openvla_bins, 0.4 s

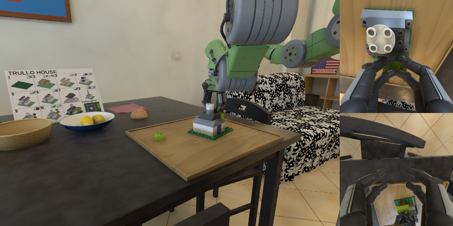R 388 -114 1003, 1 97 25, 54 21 -81, 45, tips 18 -30 146, 18 30 147, -18 30 146, -18 -30 147. L 194 -9 864, 1 96 29, -73 -19 66, 0, tips 19 8 146, 18 -8 146, -18 -6 146, -18 6 144. Base. Camera 303, -1 -97 -26

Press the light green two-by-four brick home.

128 128 129 128 128 128 90 128 128 128 128 128 128 128 128 128 128 128 128 128 113 128 128 128 128 0 128 128 128 128 128 128 128 126 129 128 125 128 128 128 128
